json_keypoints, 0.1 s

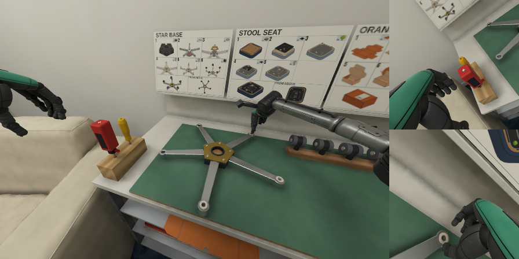R 757 -297 79, 6 -5 -100, 95 -31 7, 21, tips 15 21 125, 15 72 125, 7 43 74, -10 40 63, -22 40 58. L 461 364 283, -1 -1 -100, -98 20 1, 62, tips 15 -8 124, 21 -85 126, 4 -85 125, -12 -86 122, -27 -88 109. Base. Head 0 20. Camera 192 0 434, 84 0 -54, 0 -100 0
{"right": {"points": [749.4, -291.4, 198.2, 737.4, -291.2, 77.1, 776.3, -303.8, 80.2], "thumb": [15.1, 21.4, 124.6], "index": [15.4, 71.9, 125.2], "middle": [6.6, 43.1, 73.9], "ring": [-9.9, 40.3, 63.5], "little": [-21.8, 39.6, 58.1]}, "left": {"points": [462.1, 365.1, 403.3, 421.0, 372.7, 283.6, 501.2, 356.3, 283.0], "thumb": [15.1, -8.2, 124.4], "index": [21.1, -85.3, 125.5], "middle": [3.9, -84.9, 125.3], "ring": [-12.0, -85.5, 121.7], "little": [-27.5, -87.9, 109.1]}, "base": [0.0, 0.0, 0.000], "head": [0.001, 0.352]}

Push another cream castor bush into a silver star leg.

{"right": {"points": [749.3, -291.7, 205.0, 737.5, -291.6, 83.9, 776.0, -304.1, 86.9], "thumb": [15.0, 22.3, 124.6], "index": [15.4, 71.6, 125.1], "middle": [6.6, 43.1, 74.1], "ring": [-9.9, 40.3, 65.1], "little": [-21.5, 39.7, 58.2]}, "left": {"points": [462.3, 365.0, 403.1, 421.3, 372.5, 283.4, 501.2, 356.2, 282.8], "thumb": [14.6, -7.7, 124.4], "index": [21.1, -85.0, 125.6], "middle": [3.9, -84.8, 125.3], "ring": [-12.0, -85.7, 121.7], "little": [-27.4, -87.2, 109.2]}}
